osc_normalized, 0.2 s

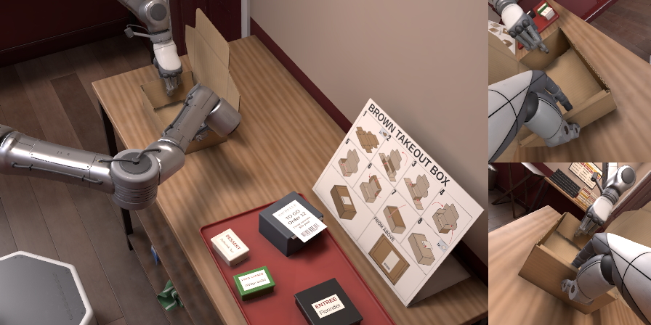R 673 -146 58, 1 22 -98, 3 98 22, 0, tips 18 43 132, 18 61 134, 7 49 68, -12 46 60. L 677 102 55, 0 15 -99, -1 99 15, 12, tips 16 -33 133, 17 -76 135, 7 -47 77, -11 -44 68. Base. Camera 161 -1462 1333, 32 64 -70, 89 -45 -1

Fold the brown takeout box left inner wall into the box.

[-0.004, 0.002, 0.005, 0.000, 0.000, 0.000, 1.00, 0.000, 0.000, 0.000, 0.000, 0.000, 0.000, 0.000, 0.000, 0.000, 0.000, 0.000, 0.000, -0.005, 0.001, 0.004, 0.000, 0.000, 0.000, 1.00, 0.003, -0.006, 0.001, -0.001, 0.007, -0.002, 0.000, 0.000, 0.000, 0.000, 0.000, 0.000, 0.000, 0.000, 0.000]
